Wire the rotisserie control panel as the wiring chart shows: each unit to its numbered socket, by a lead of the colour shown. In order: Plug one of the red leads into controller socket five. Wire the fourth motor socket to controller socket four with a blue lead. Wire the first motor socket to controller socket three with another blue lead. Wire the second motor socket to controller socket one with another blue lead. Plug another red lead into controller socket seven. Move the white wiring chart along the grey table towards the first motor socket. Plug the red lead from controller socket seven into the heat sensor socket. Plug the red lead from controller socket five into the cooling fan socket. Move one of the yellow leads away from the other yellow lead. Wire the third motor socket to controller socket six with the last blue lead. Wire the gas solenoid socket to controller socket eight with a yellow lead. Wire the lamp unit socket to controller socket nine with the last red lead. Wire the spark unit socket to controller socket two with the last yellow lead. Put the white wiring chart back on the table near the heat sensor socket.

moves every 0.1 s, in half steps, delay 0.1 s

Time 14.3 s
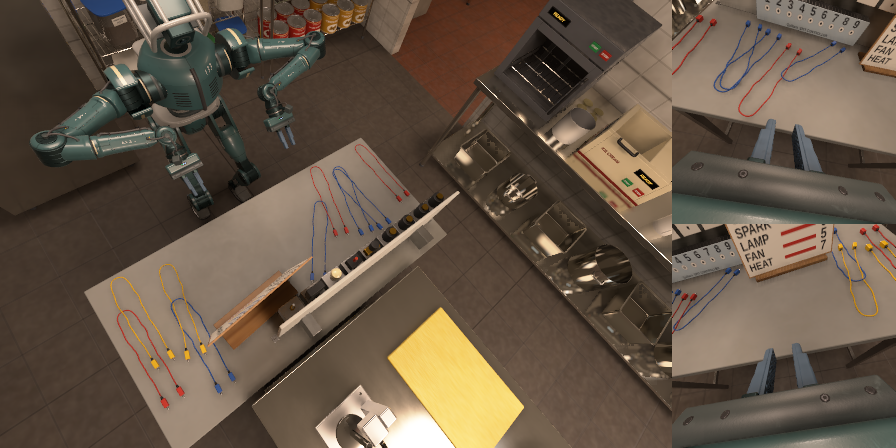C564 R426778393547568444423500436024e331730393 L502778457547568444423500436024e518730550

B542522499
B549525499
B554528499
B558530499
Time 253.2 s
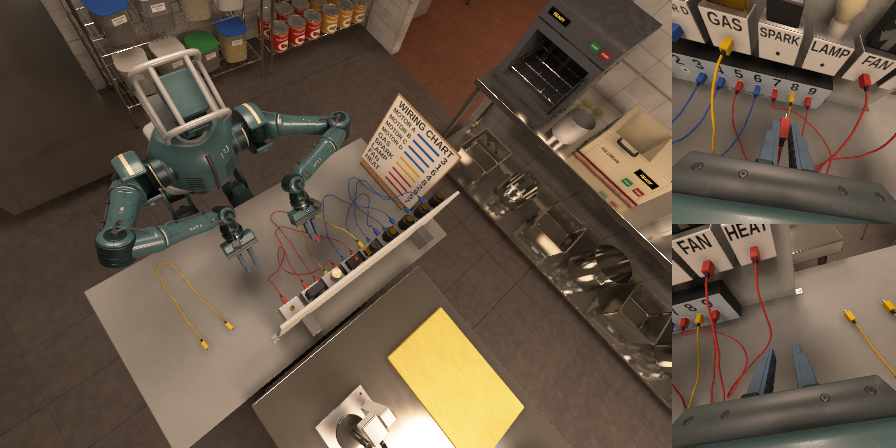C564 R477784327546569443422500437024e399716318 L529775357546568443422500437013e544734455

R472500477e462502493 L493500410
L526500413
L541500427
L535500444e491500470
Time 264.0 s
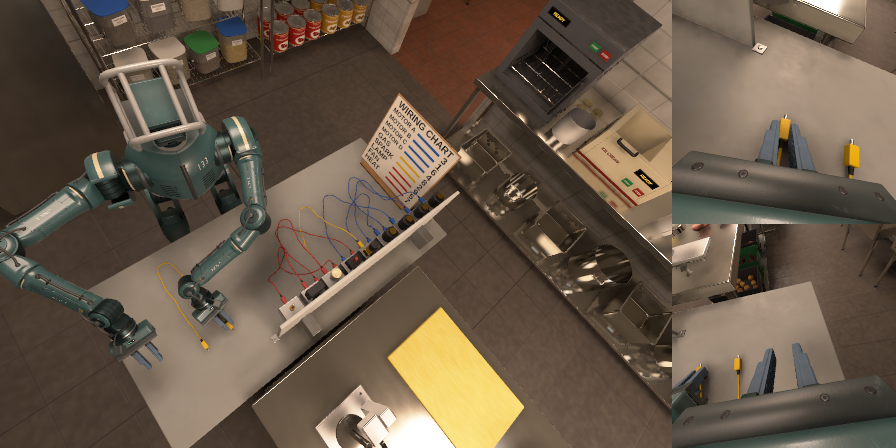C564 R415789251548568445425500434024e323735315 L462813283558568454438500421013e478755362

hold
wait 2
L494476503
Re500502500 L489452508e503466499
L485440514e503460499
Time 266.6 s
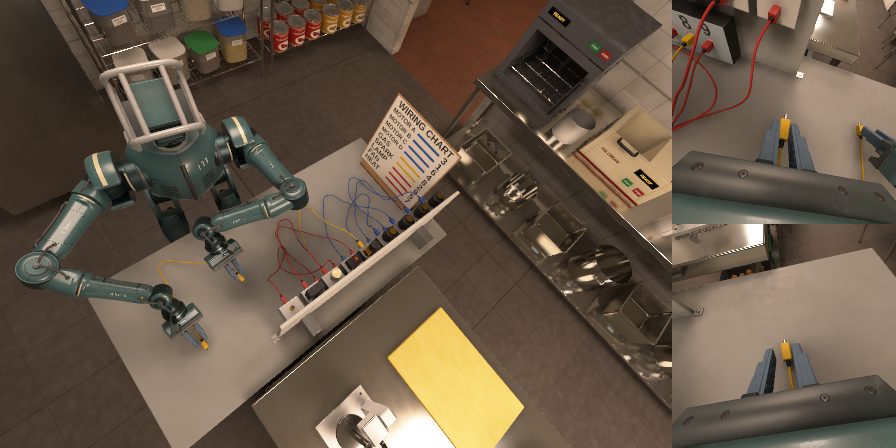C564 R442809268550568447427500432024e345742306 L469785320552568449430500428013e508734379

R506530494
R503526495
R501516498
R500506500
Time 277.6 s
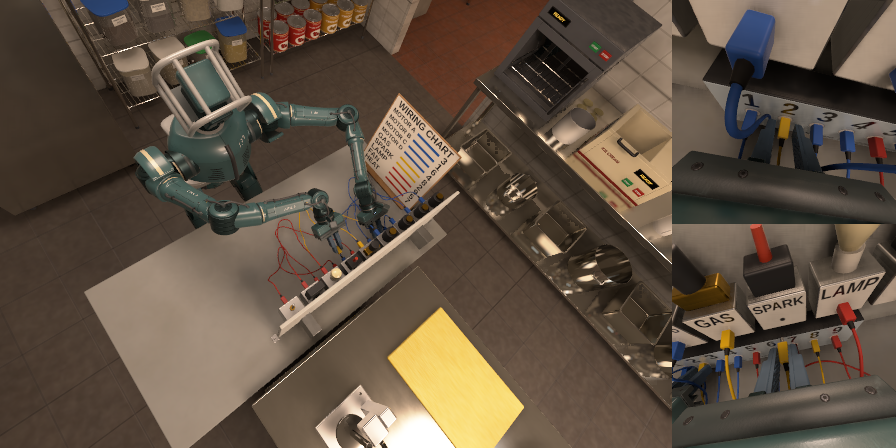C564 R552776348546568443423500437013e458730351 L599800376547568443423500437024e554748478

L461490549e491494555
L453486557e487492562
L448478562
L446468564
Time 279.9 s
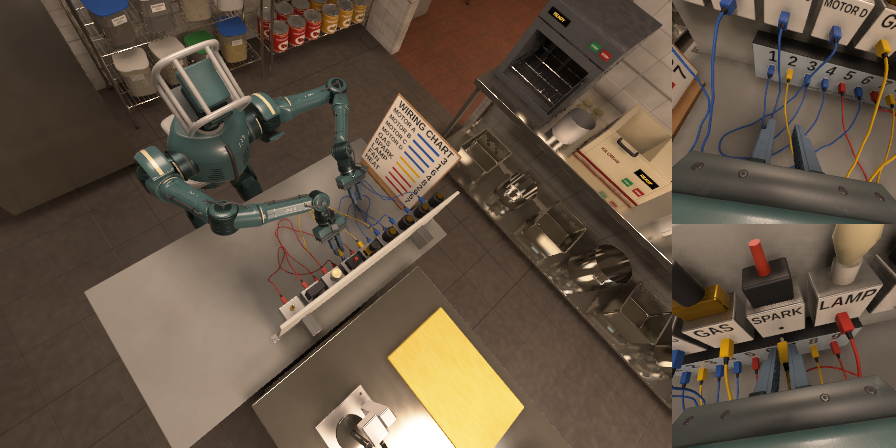C564 R554774344546568443423500437013e458730350 L574785406546568444423500437024e543748512

R515498479
R515500481
R517500477
R521500473e507504510
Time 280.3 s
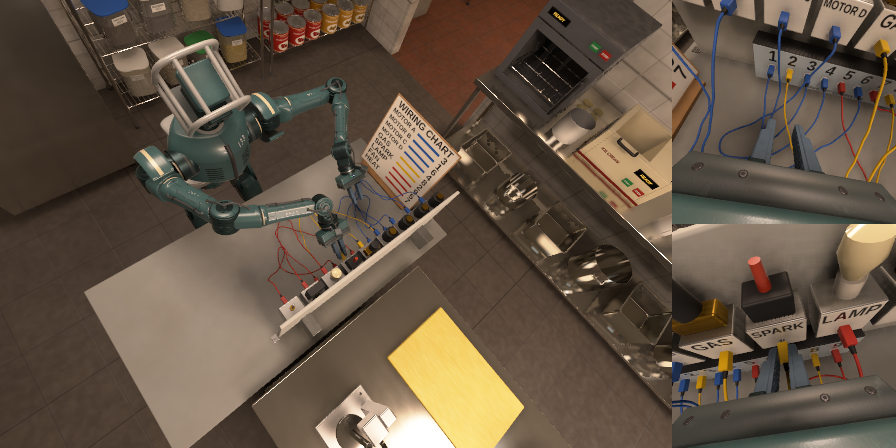C564 R556774341546569444422500437013e459731351 L574785406546568443423500437024e542748512

R518502476
R514500480
hold
hold
R507500490
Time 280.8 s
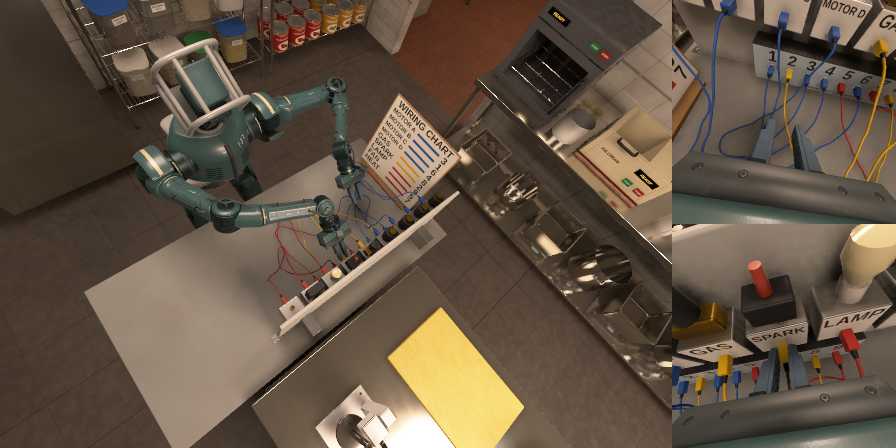C564 R557774340545570444422499437013e460731353 L574784406546568443423500437024e542748512

R499502499
R497500500
hold
R499500501
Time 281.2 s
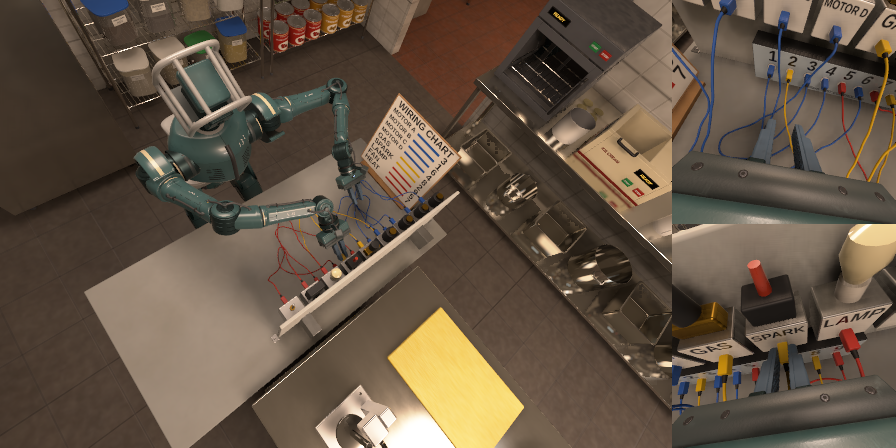C564 R557774340546568444423500437013e459731351 L574785406546568444423500437024e543748512

hold
hold
hold
R499500501500500500511
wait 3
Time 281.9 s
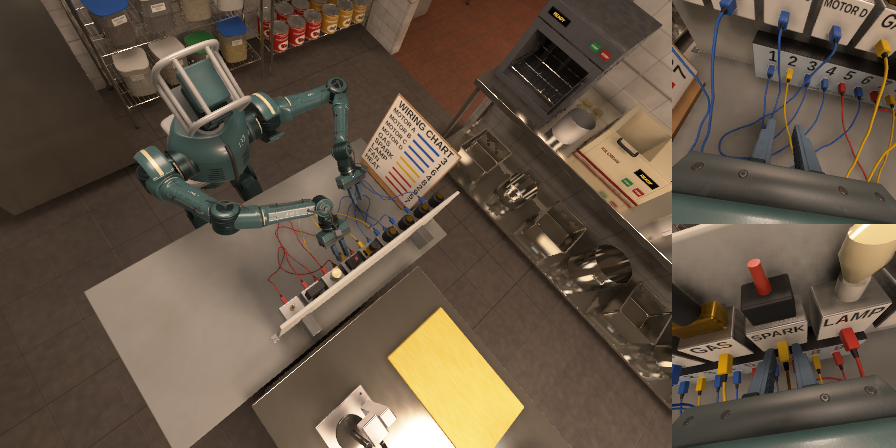C564 R556774341547568443423500437024e459731351 L574785406546568444423500437024e543748512

R489498511
R471492533
R457488553
R447488563e482466493
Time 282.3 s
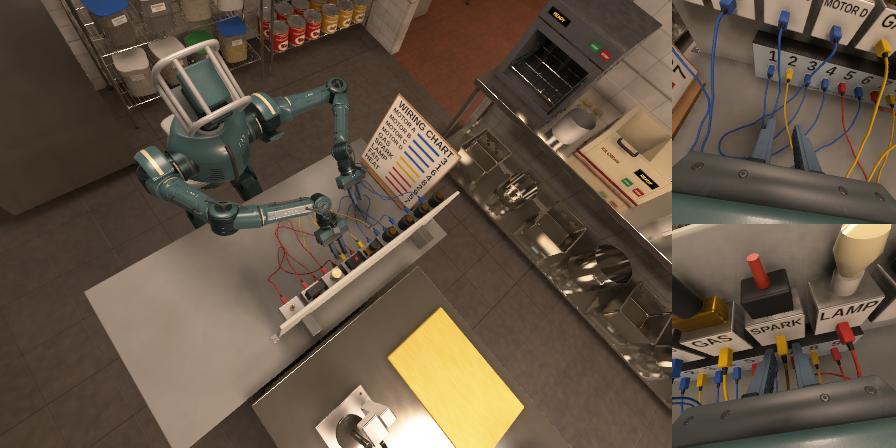C564 R554773344546568443423500437024e457729350 L574785406546568444423500437024e543748512

R440496564e480464495
R432510567
R422520563
R414522551
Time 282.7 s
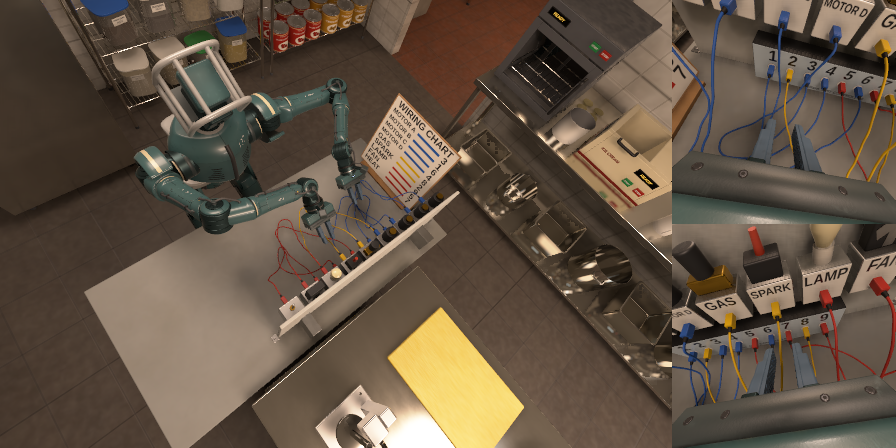C564 R541773357547568443423500437024e453723348 L574785406546568444423500437024e543748512

R408522522e466482469
R408520489501498501500e448482455
R410516457501496501500
R414514442
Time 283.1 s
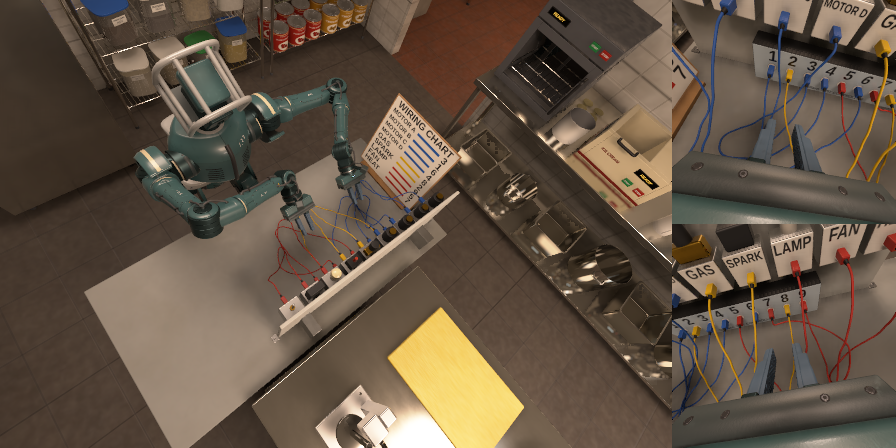C564 R522777362547568444423500436024e446719341 L574785406546568443423500437024e542748512

R419512435500498503500
R420512433499496501500e412500445
R420512433e405504449
R420512436500498500500e398508453
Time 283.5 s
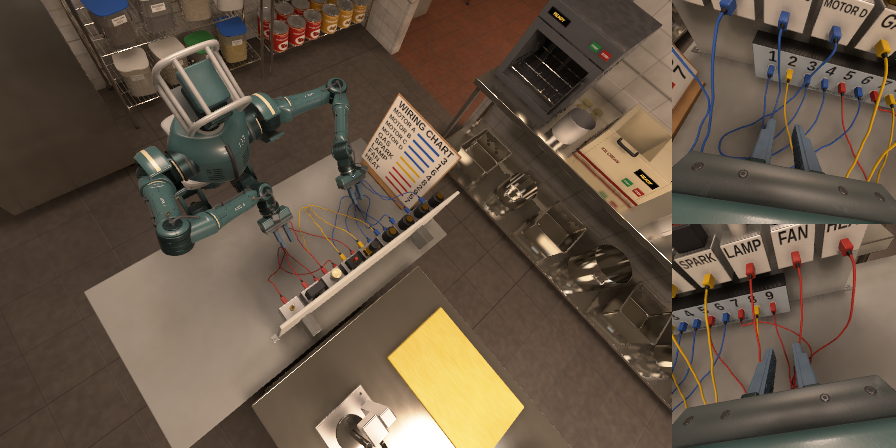C564 R505779349549568445425500434024e428719328 L574785406546568443423500437024e542748512

R421512435501498501500e391514460
R421510435500496500500e384518468
R420510433e377526475
R419512435499498501500e374534483
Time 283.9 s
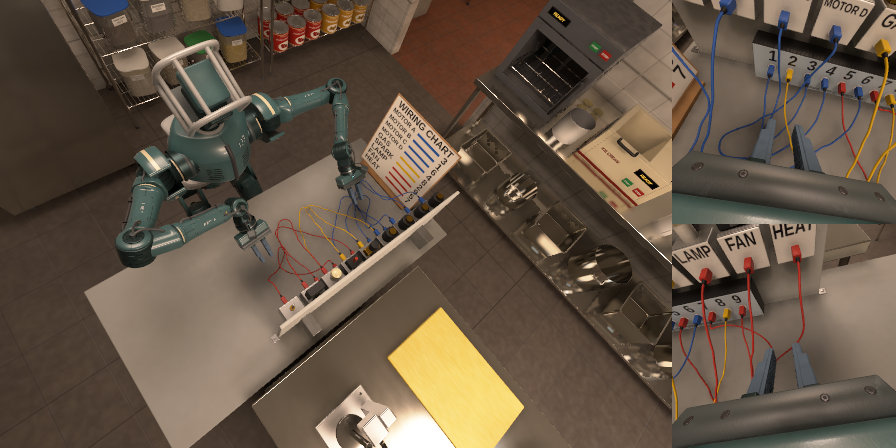C564 R488782335550568447427500432024e404722319 L574785406546568443423500437024e542748512

R436510437499498501500e388534494
R465504438500498500500e422526502
R487502454
R497502477
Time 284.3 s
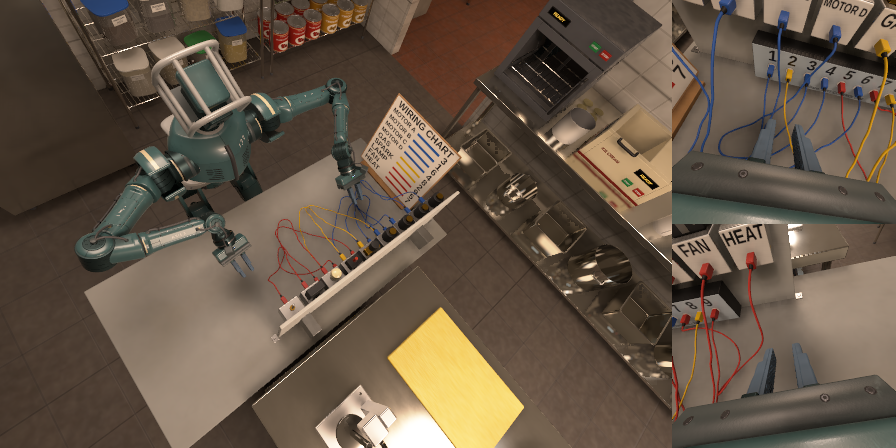C564 R475784322551568448428500430024e381729317 L574785406546568444423500437024e542749512

hold
hold
hold
R500496500 L500496500
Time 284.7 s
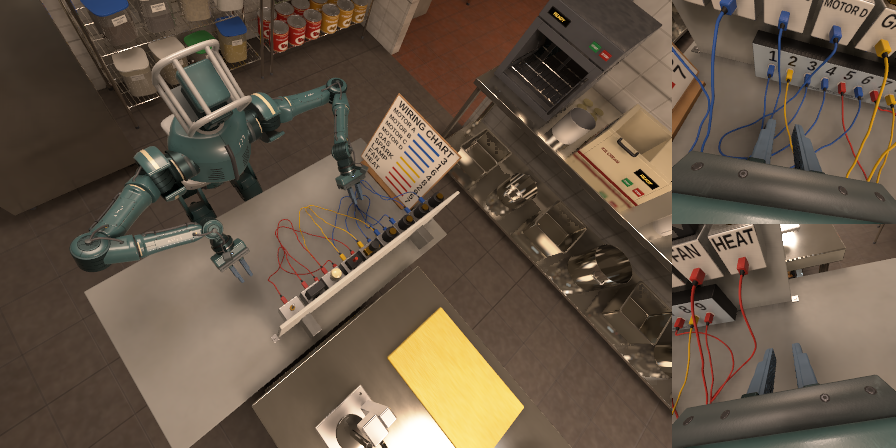C564 R474784319551568448428500430024e379730318 L574785406546568444423500437024e543748512

R500486500e500488500 L500488500e500484500
R500474500e501474499 L500476500e500470500
R500462500e503460500 L500462500e500460500
R500454500e500454500 L500454500e500456500
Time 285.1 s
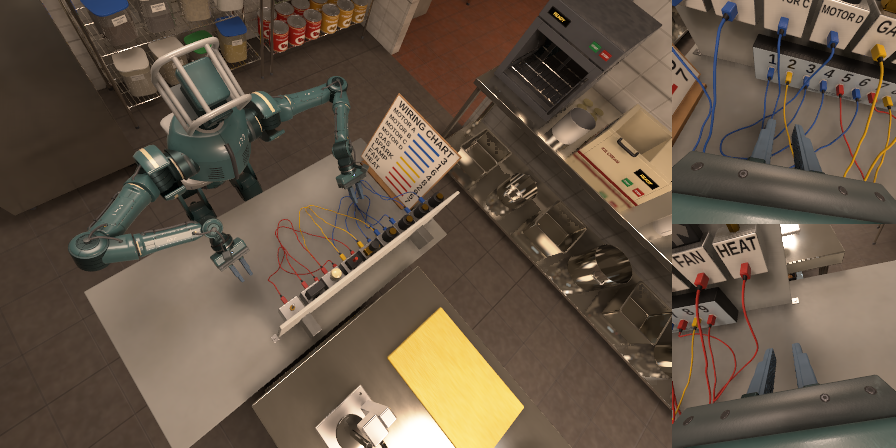C564 R474781319551568448428500430024e379727317 L574782406546568443423500437024e543745512

R500444500e499450501 L500442500e500452500
R500444500e499450501 L500446500e500452500
R500450500e499452501 L500450500e500452500
R500458500e500458500 L500458500e500456500
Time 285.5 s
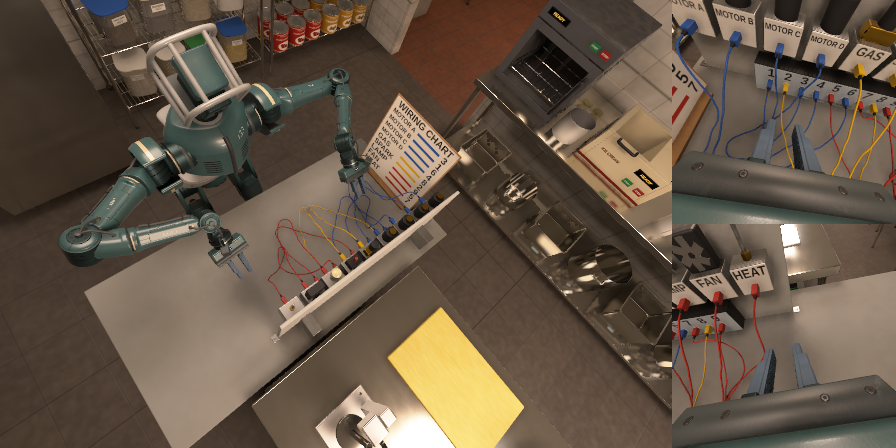C564 R474770319551568448428500430024e379717318 L574771406546568444423500437024e542735512

R500458500e500458500 L500456500e500458500
R500458500e500458500 L500458500e500458500
R500458500e500458500 L500458500e500458500
R500462500e501460499 L500462500e500460500
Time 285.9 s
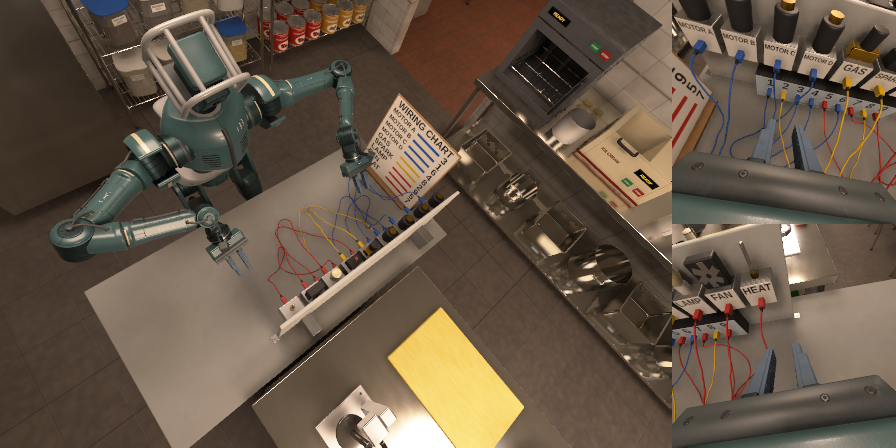C564 R474760319551568448428500430024e379707318 L574761406546568444423500437024e542726512

R500458500e501456499 L500458500e500458500
R500456500e500454500 L500456500e500454500
R500456500e500456500 L500456500e500454500
R500464500e501460499 L500464500e500458500
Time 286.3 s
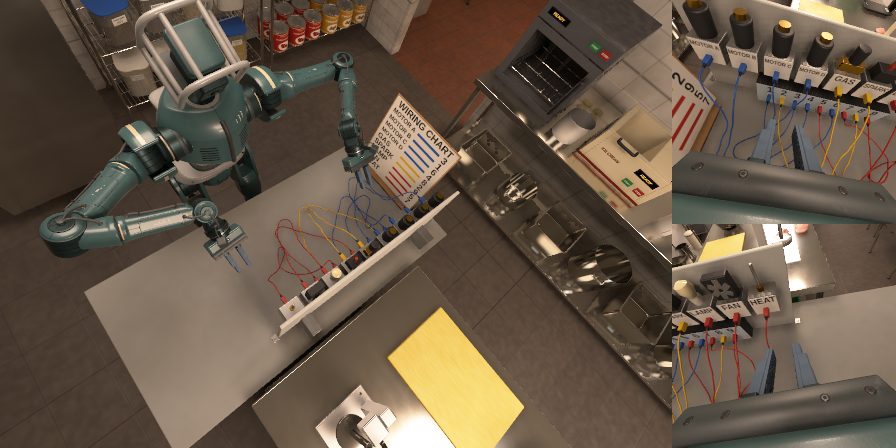C564 R474751319551568448428500430024e379698318 L574752406546568444423500437024e542717512

R500478500e503468497 L500478500e500466500
R500492500
hold
hold
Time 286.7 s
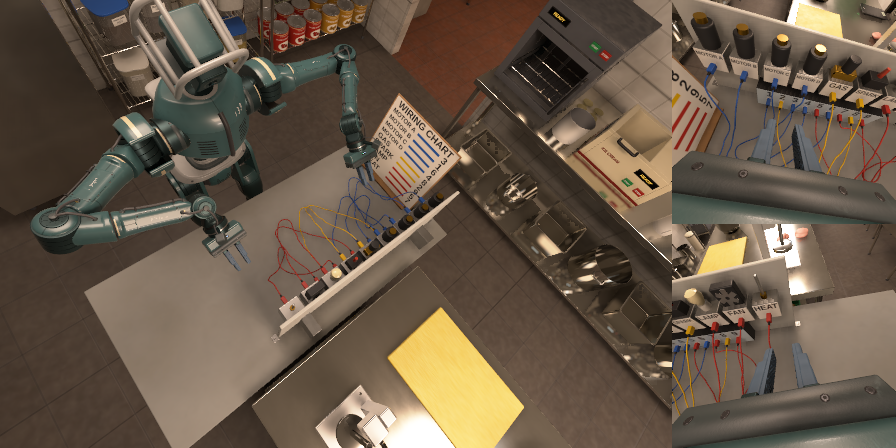C564 R474746319551568448428500430024e380692317 L574747406546568443423500437024e543710512

hold
hold
R477520492 L514470508501502504522
R455546484 L529440517503502511500
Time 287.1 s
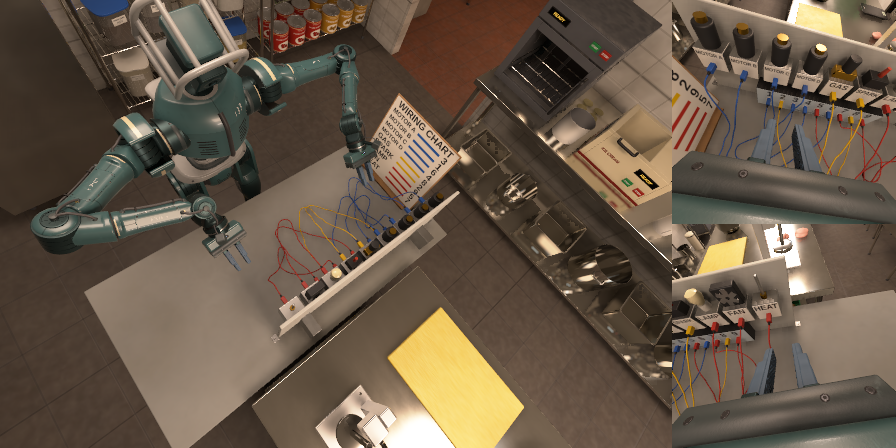C564 R474746319551568448428500430024e379692317 L574747406546568444423500437024e542710512

R437564478 L534418522503504514500
R432570475 L539412526504504515500
R428574474e410570529 L548412530506504517500
R428576474e407572538 L554418533506506517500
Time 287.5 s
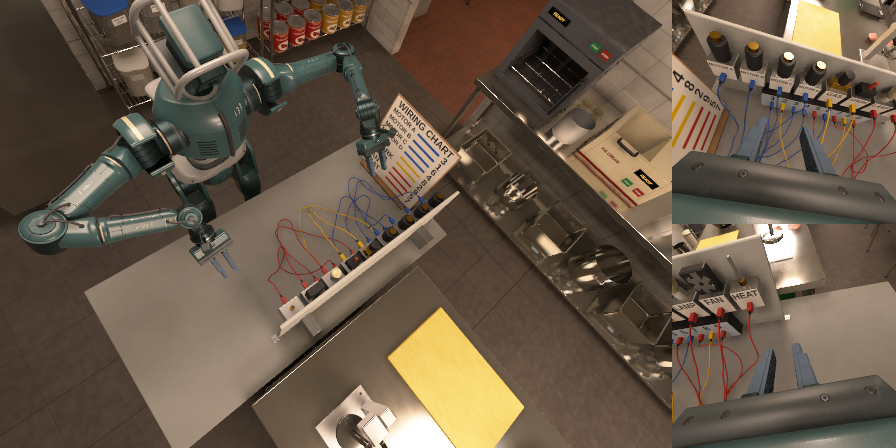C564 R462758315551568448428500430024e366702319 L581732410538574444421494439046e542708512

R426576473 L563430539506506517500
R426574473 L574444547504504515500
R428574474 L583464553506504514500e511474472
R430572474 L588478555504502513500
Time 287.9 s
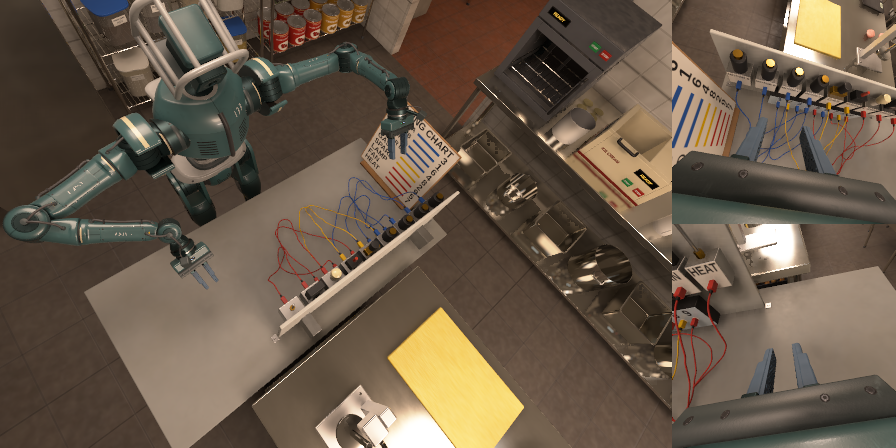C564 R447774309551568448428500430024e347714329 L594717419526580446420487442046e544704507

R439562477 L590486557506502511500
R452548484 L588494555506502511500
R473526490 L578496548504502510500
R491508497 L563498539503500506500
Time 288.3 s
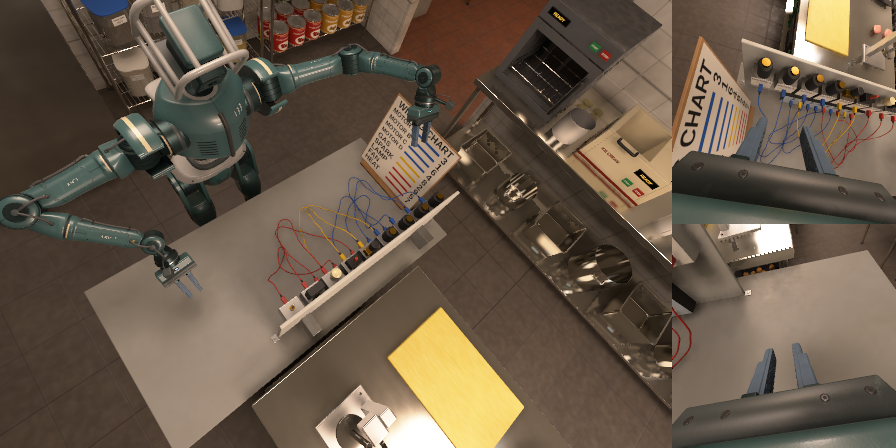C564 R434788305551568448428500430024e338717338 L613713430517584448420481444046e548698498

L536500521503500503500
hold
hold
hold
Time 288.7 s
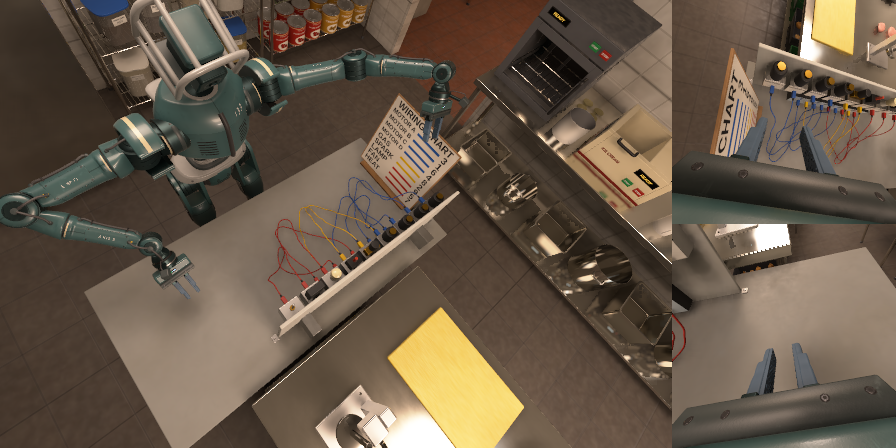C564 R433789305551568448428500430024e337717338 L621712435513585449420479444046e550695490

hold
B500505503
B500513509
R501498501499500501500 B500521515
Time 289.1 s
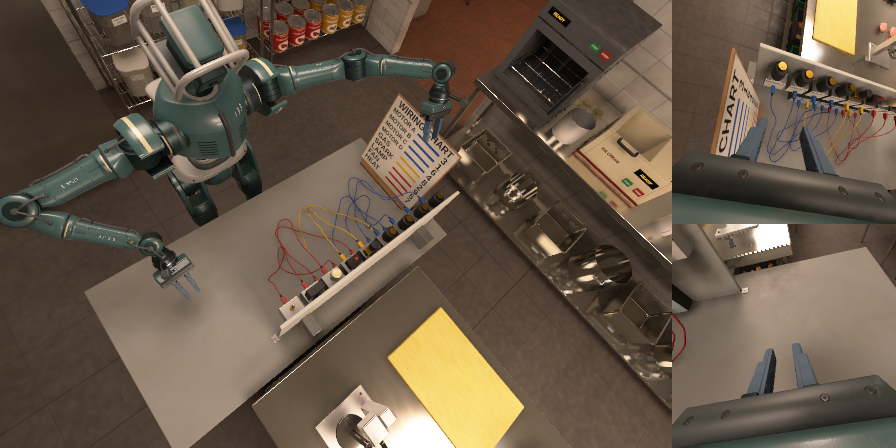C564 R433789305551568448429500430024e338717338 L622712436514585449420479444046e550695490

B500526518
B500528518
B500524516
L499498499 B500517511
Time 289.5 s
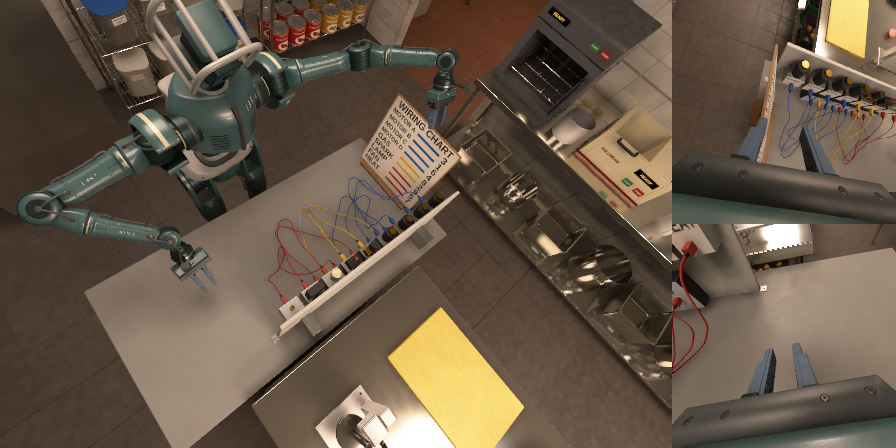C564 R447788313553568450432500427024e350717341 L629712453517585450423479440046e555696504

R499502499 B500507505
hold
hold
hold
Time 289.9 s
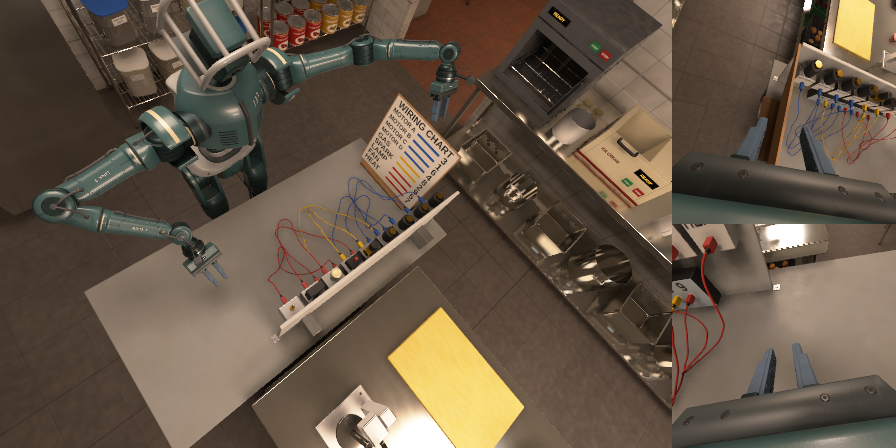C564 R453789316554568451433499425024e356717343 L632712460517585450424479438046e557695509

hold
hold
hold
hold
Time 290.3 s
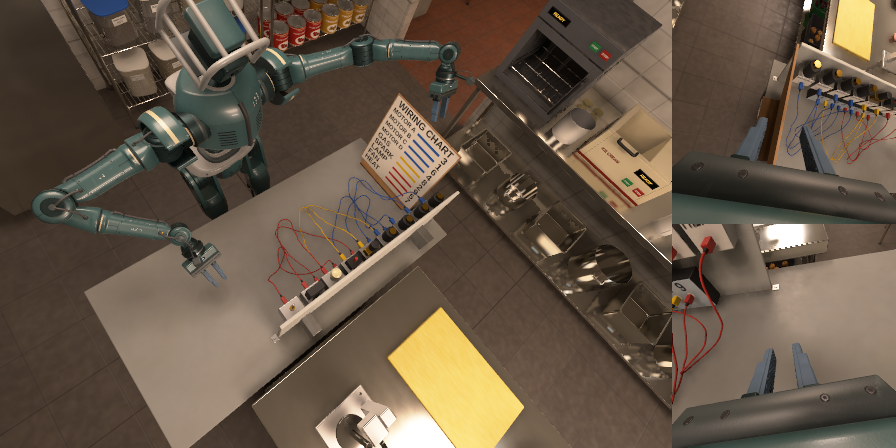C564 R453789316554568451434500425024e356717343 L632712460517585450424479438046e556695509

L502524493
L501548486500498500500
L498558486
L495554491
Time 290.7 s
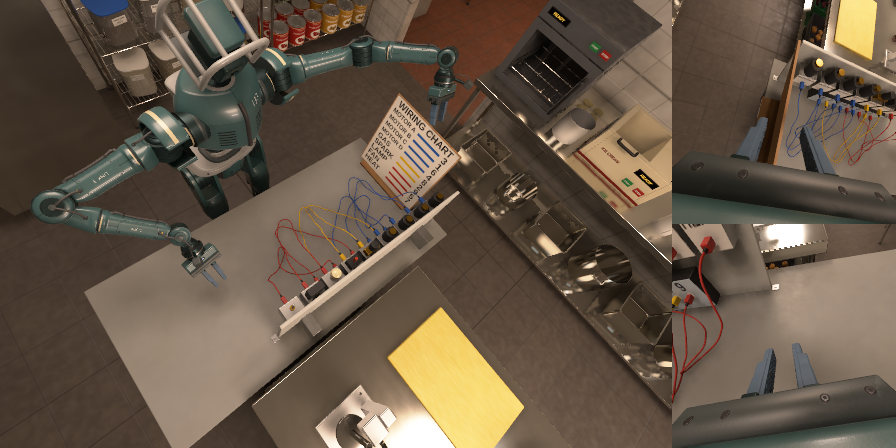C564 R453789316554568451433500425024e356717343 L632717458518585450425479438046e557698510

L492552494
L492546494
L495528497
hold
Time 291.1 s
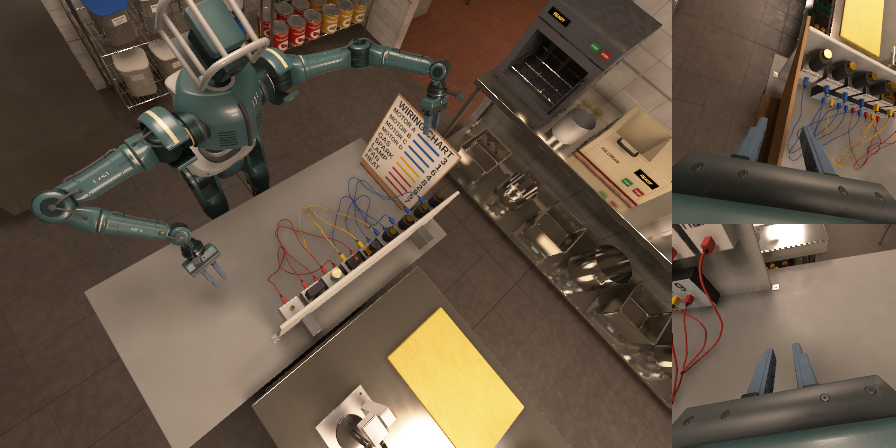C564 R453789316554568451434500425024e356717343 L630728457518585450425479437046e556703515

hold
L500500500500500500460
L500500500500500500460
L500500500500500500460
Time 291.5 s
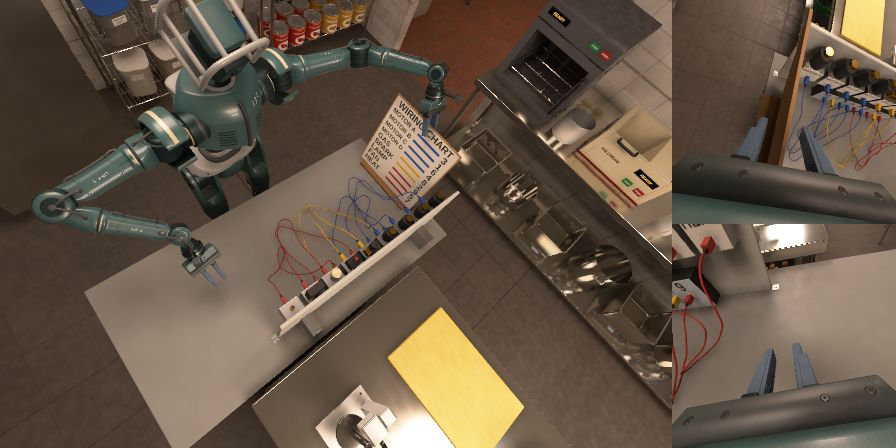C564 R453789316554568451433500425024e356717343 L630729456518585450425479437041e555704516

hold
hold
hold
hold
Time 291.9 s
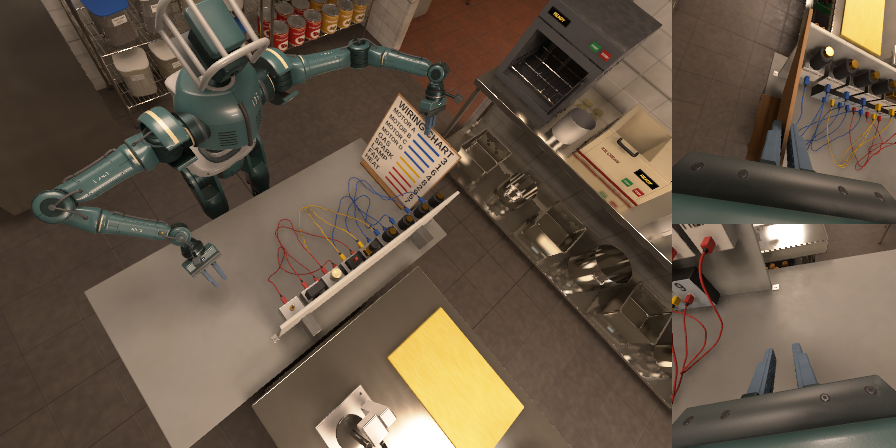C564 R453789316554568451433500425024e356717343 L630729456518585450425479438005e555704516

hold
hold
hold
L497476505
L489452515
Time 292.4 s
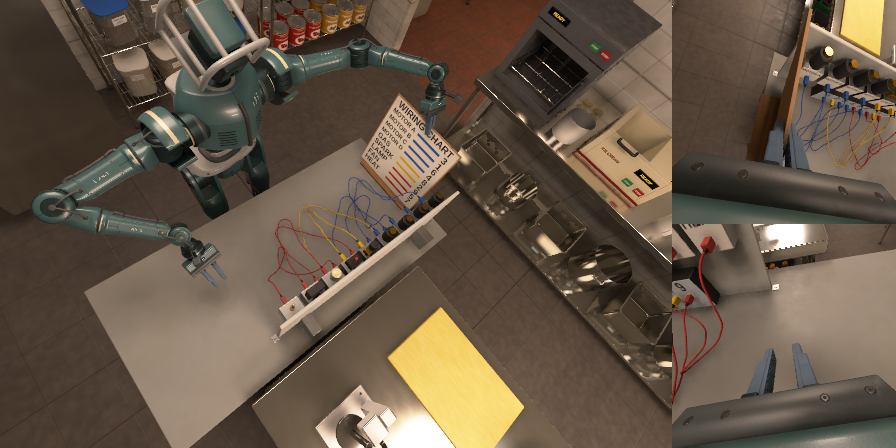C564 R453789316554568451434500425024e356717343 L630729457518585450425479438005e555704516

L467448535499502499500
L444460558496504498500
L432472574497506500500
L429476568497508503500
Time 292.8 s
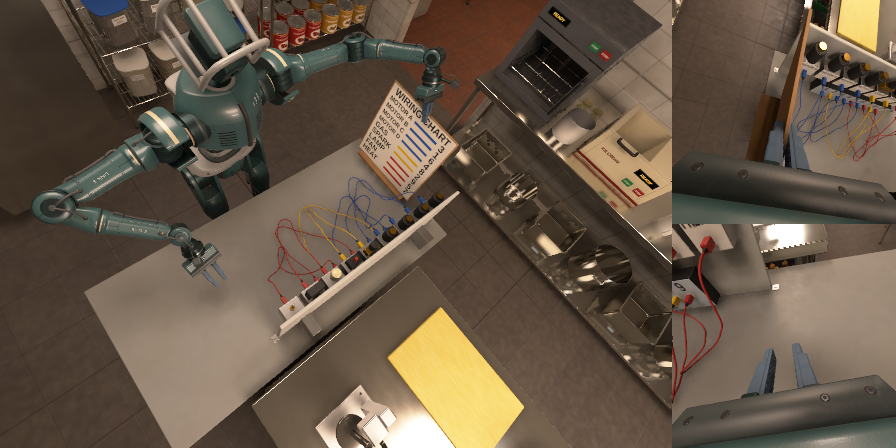C564 R453789316554568451434500425024e356717343 L622721466518585451423481439005e552704523

L426480547497512503500
L423482525499518501500
L430484503499526501500
L443488487499530501500
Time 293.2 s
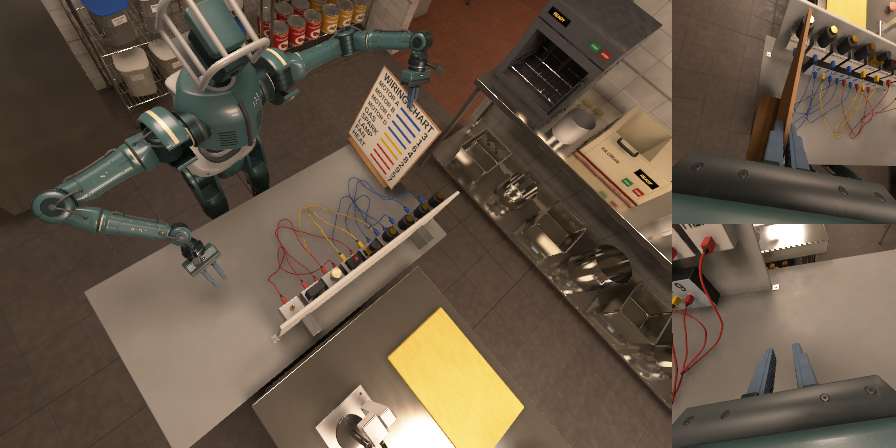C564 R453789316554568451434500425024e356717343 L607718475512585449417480447005e544708535

L449492470499532501500
L450494462499534501500
L447492456499534501500
L446494454499532501500
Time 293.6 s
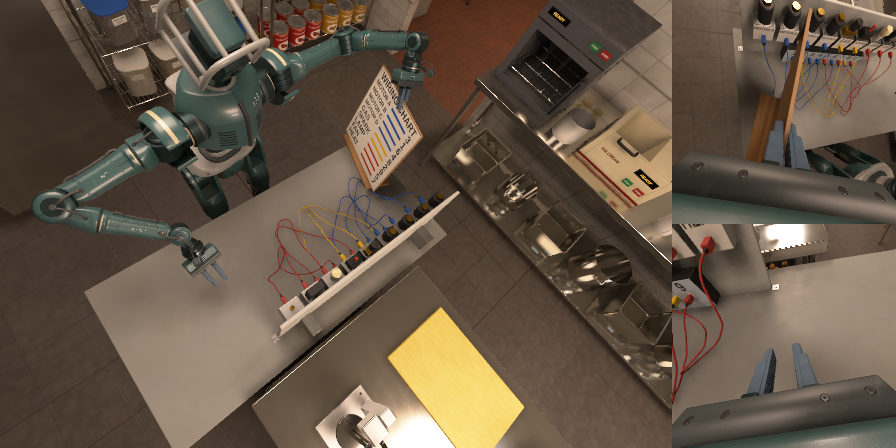C564 R453789316554568451433500425024e356717343 L596717468500585447407480469005e544709535

L447494453500532500500
L446494452501534501500e508484485
L437494447501534501500
L427492442499532501500
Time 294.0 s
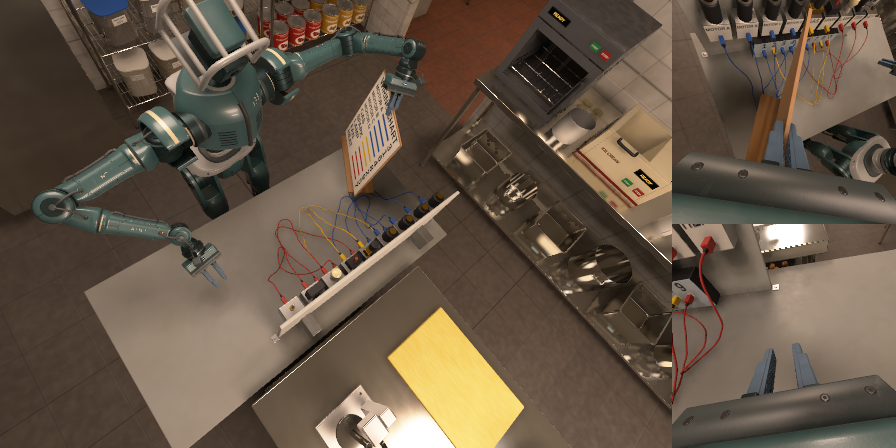C564 R453789316554568451433500425024e356717343 L584716458487585449402480492005e545707533

L421496439500532500500
L421496439501532501500
L420494437501532501500
L419494439501532501500
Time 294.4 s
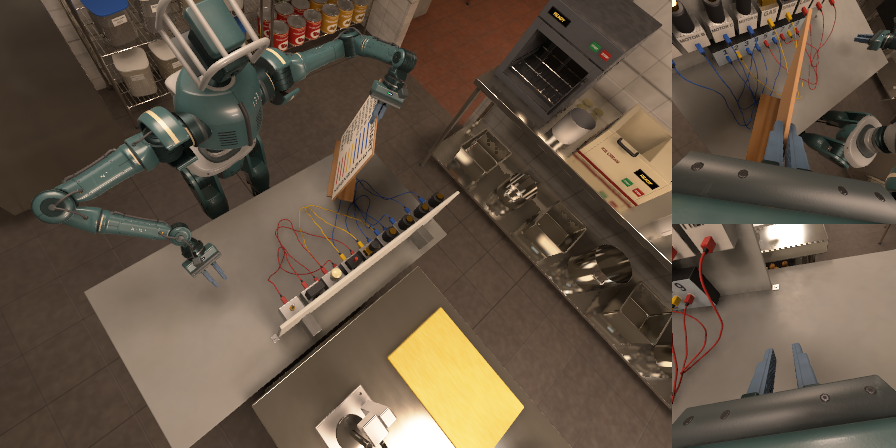C564 R453789316554568451433500425024e356717343 L568716445475585453403480516005e548705529

L418496441501532501500
L420496443501532501500e519474459
L421496442501528501500e518472457
L420496440500524500500e518474451
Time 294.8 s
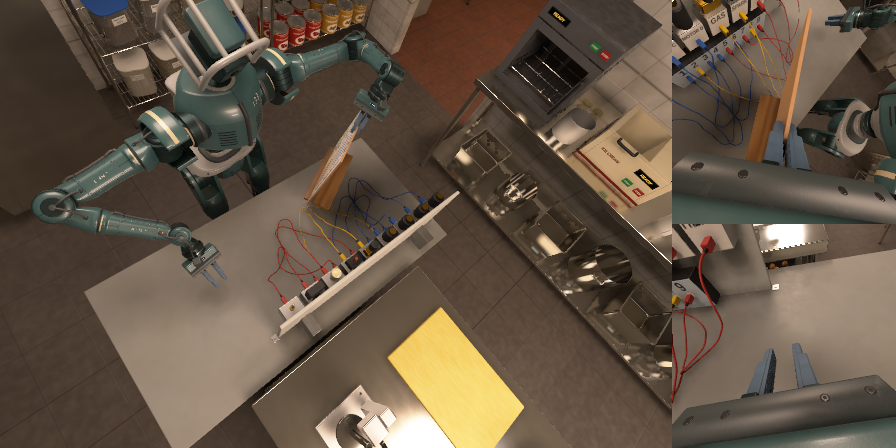C564 R453789316554568451433500425024e356717343 L550716432464585461410480538005e552701521

L420496440500520500500e519478449
L421498442501516501500e517476444
L421498442501516501500e516474437
L421498442501516501500e514474434
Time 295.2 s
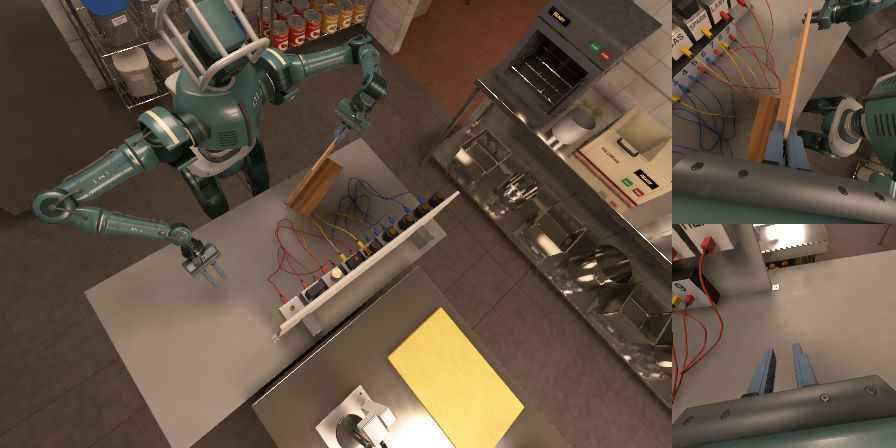C564 R453789316554568451433500425024e356717343 L531716418459585467417480551005e557695507

L421498442500516500500e510472430
L421496442500514500500e506472422
L421496442501514501500e502472418
L423498443501514501500e498474416
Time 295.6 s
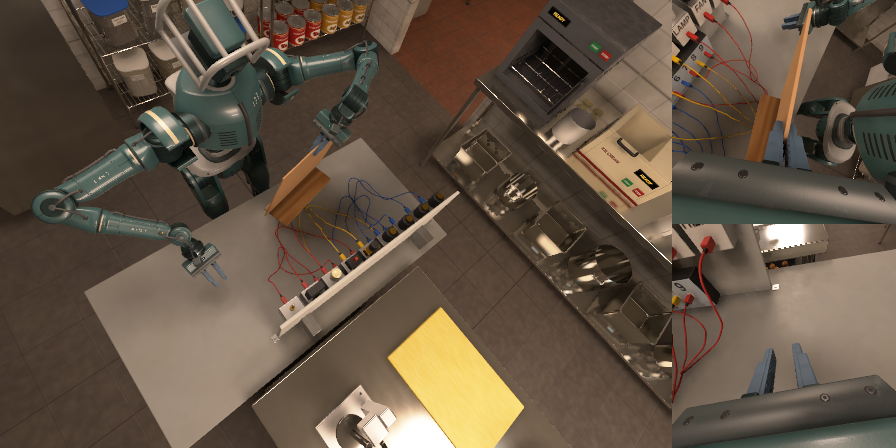C564 R453789316554568451433500425024e356717343 L516716407456585471422480559005e558690496

L434498449500514500500e494478425
L447498459500510500500e492484437
L470498478501506501500e495492464
L489496494
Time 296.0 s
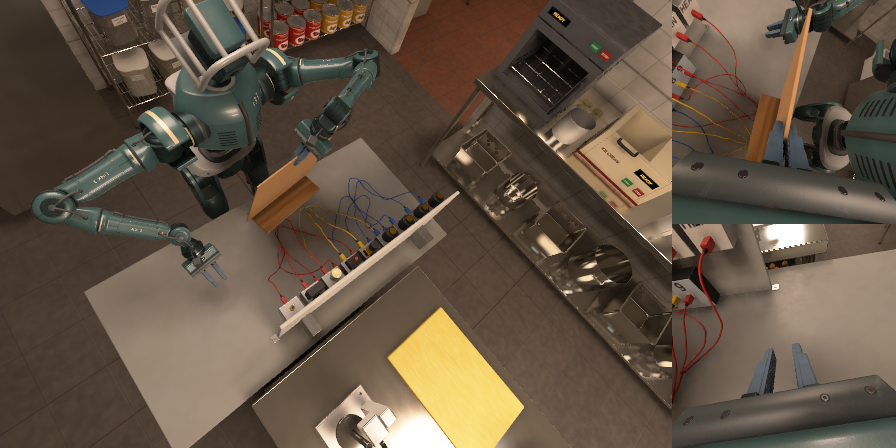C564 R453789316554568451433500425024e356717343 L503716397454585475427480566005e557686480

hold
hold
L501498501 B500500499
B500498490
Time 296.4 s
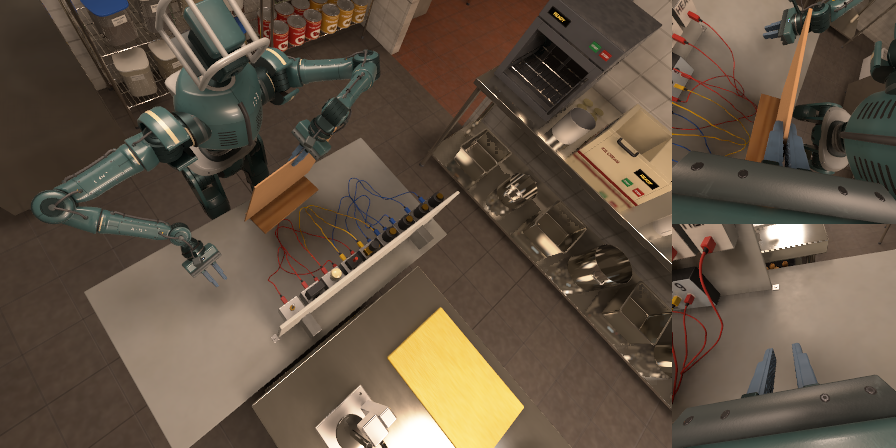C564 R453789316554568451434500425024e356717343 L503716397453585475428480566005e557685478

B500496474
B500494457
B499493444
B499492437
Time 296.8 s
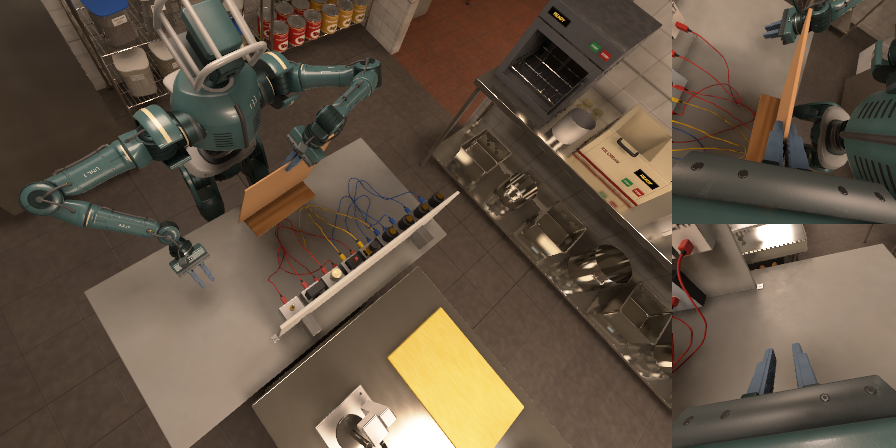C564 R439789314550568447427500432024e348717347 L497716390451585479434480572005e558685469

B499491435
B500492440
B500493451
B500496467
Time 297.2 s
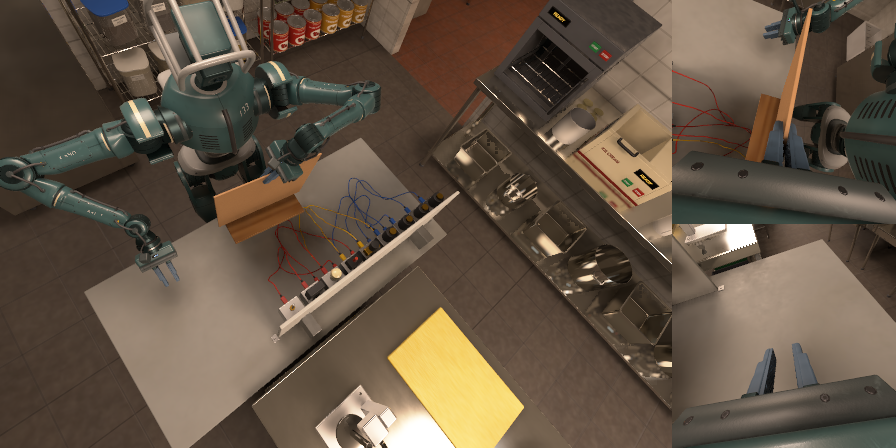C564 R409789313538568438415500447024e324717367 L480716377448585489450480584005e556685439

B500498485
hold
hold
hold
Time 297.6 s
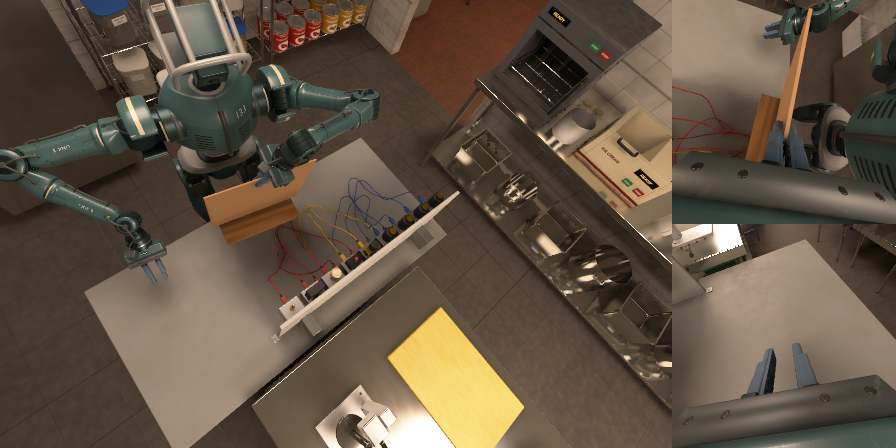C564 R406789314537568437414500450024e321717370 L478716375448585491452480585005e555686436

hold
L486498492502490501500
L472500481502478501500
L464500474502472501500
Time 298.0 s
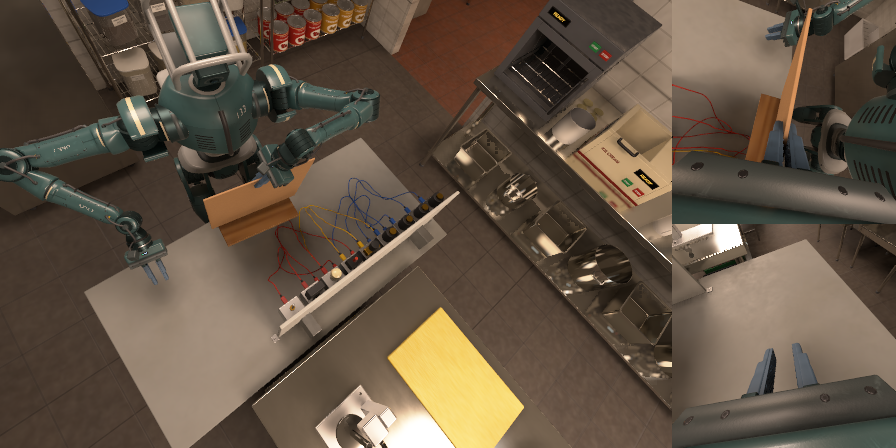C564 R406789314536568437414500450024e322717369 L476717373449585487445479581005e554684435

L464500467502472501500
L468500444502480501500
L473498419e458486441
L479500405502498501500
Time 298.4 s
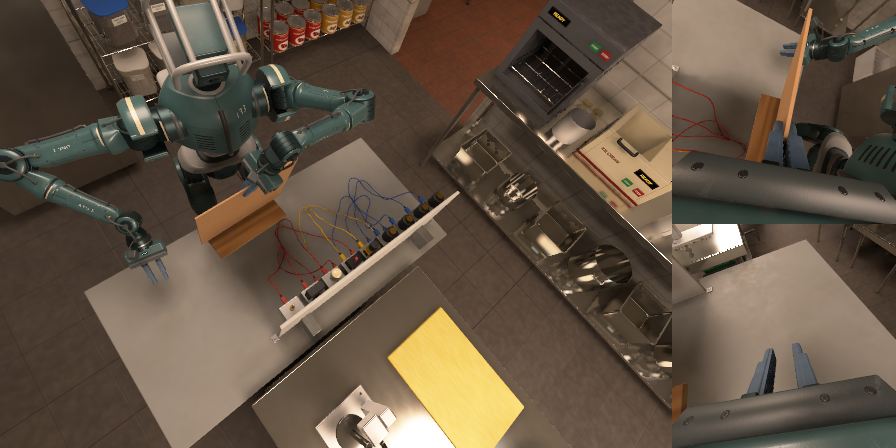C564 R406789314536568437414500450024e322717369 L469717364451585480434479572005e550681430

L483500402500498500500
L485500403
L485500403499498502500
L482500404501496503500e439510439
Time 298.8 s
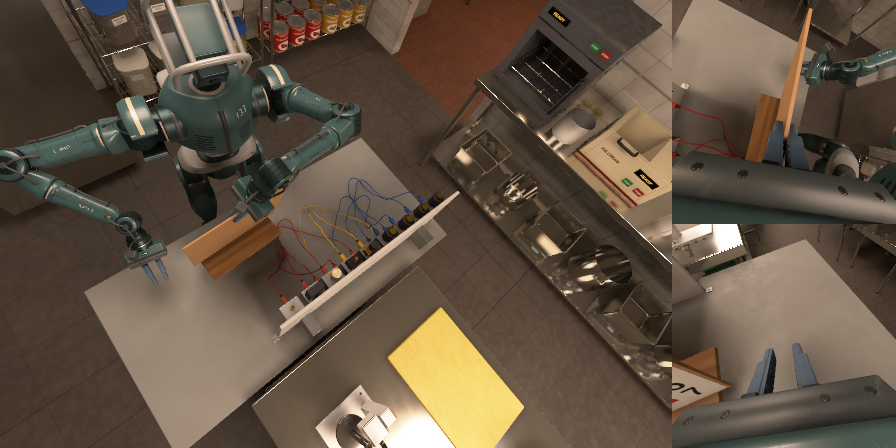C564 R406789314536568437414500450024e322717369 L465718343452585480434479572005e539681415

L482500404e431510444
L486504413
L489510424500498500500
L495516446499498502500
